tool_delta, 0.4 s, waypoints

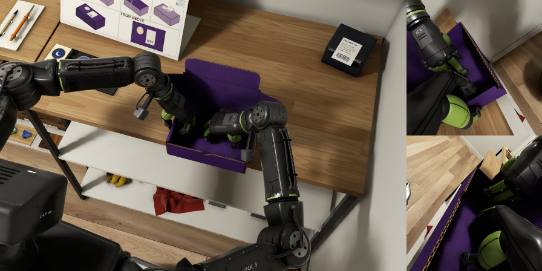R 61 1049 577, 2 100 9, -94 -1 35, 45, tips 16 17 124, 24 77 125, 6 77 125, -10 40 66, -22 40 59. L -71 1021 602, -22 98 4, -95 -22 23, 5, tips 16 -39 122, 23 -58 124, 6 -59 122, -10 -42 58, -22 -41 52. Base. Camera 1068, 1 87 49, 100 -1 0

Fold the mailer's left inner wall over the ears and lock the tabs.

R503498514501501499498t499502501i500499500m500500500r500500500l500500500 L498501493500500500495t503474488i498516494m500514495r500499499l500500500 B500499500
